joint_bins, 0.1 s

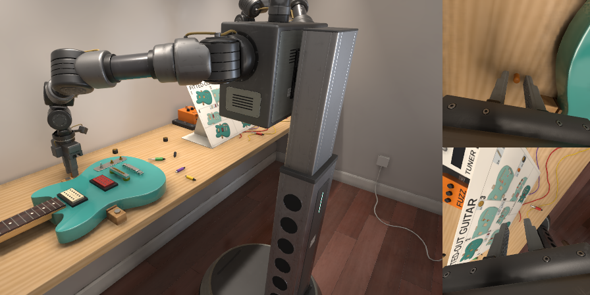R joints 138 52 -124 130 -76 24 -149, 400 -350 310, 0 0 -100, -74 -67 0, 28. L joints 85 40 -116 61 -62 10 28, 589 449 21, 0 0 -100, -100 -6 0, 28. Torso joints 745. Base. Camera -387 849 560, 54 -72 -43, -79 -61 3

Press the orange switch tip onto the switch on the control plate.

128 128 128 128 128 128 128 65 128 128 128 128 128 128 128 65 128 128 128 128
